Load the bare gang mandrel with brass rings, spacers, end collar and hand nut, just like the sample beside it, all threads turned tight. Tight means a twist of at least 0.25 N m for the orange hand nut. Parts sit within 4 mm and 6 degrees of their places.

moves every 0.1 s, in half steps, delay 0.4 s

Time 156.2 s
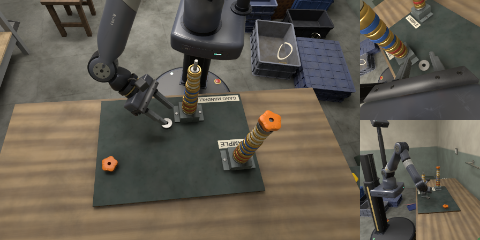C562 R498650334573564475467500405051e484540386

hold
hold
R502500501
hold
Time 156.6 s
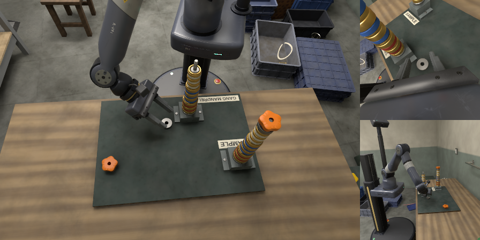C562 R497654334573564475468500405051e483544383

hold
R502498501
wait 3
R501514503
R501530503
R502536501
R502534501
R501524503
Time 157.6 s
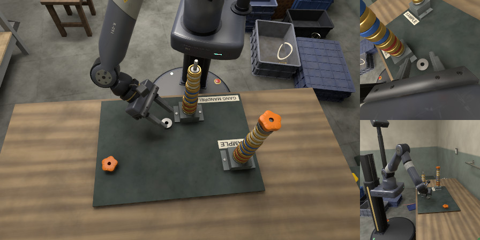C562 R498654334573564475467500405051e483544383

R501512503
hold
hold
R499500502500500500476
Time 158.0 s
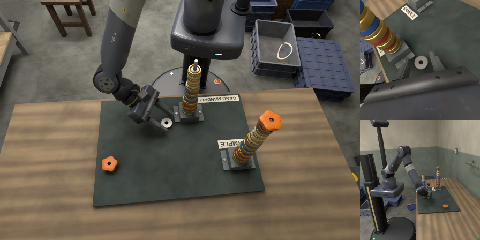C562 R498662334573564475467501405051e480550380

hold
hold
R502498501
hold
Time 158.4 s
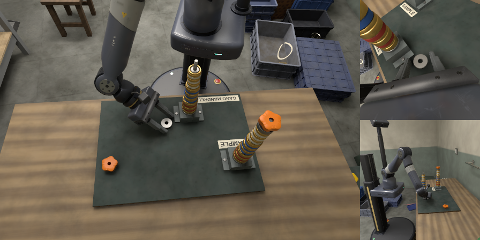C562 R498663334573564475467500405051e480550380

hold
hold
hold
hold
